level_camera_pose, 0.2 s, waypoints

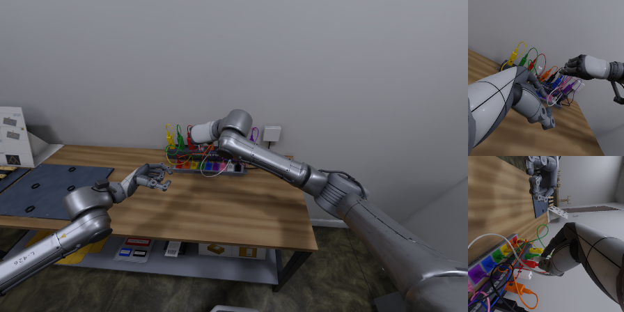R -128 418 546, -17 69 71, -98 -6 -17, 0, tips 17 39 134, 19 61 136, 7 49 68, -11 47 60. L -220 458 389, 93 34 16, 17 -1 -99, 15, tips 16 -29 122, 18 -72 123, 7 -47 80, -11 -43 71. Base. Head 4 42. Camera 644, 0 67 74, 100 0 0
R468604387483569571402494483000t500500500i500500500m500500500r500500500 L445614347593534516517499401015t500500500i500500500m500500500r500500500 B500500500 E500500

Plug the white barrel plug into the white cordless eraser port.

R468606394486569571401496484000t506522491i502475489m500499500r500499500 Lm499500500
